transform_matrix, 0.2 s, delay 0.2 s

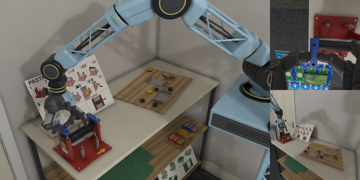R 666 536 1021, 2 6 -100, -10 -99 -6, 12, tips 0 -21 158, 30 95 176, 0 14 160, -30 95 176. Camera -66 1014 1707, 51 -68 -52, -80 -60 -1
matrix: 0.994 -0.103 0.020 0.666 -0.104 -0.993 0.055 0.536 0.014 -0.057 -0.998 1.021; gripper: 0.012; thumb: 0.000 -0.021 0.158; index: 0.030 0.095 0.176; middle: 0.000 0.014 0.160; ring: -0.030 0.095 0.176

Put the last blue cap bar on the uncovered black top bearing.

matrix: 0.995 -0.104 0.013 0.666 -0.104 -0.993 0.050 0.534 0.007 -0.051 -0.999 1.016; gripper: 0.000; thumb: 0.000 -0.008 0.150; middle: 0.000 -0.005 0.148; ring: -0.030 0.094 0.176
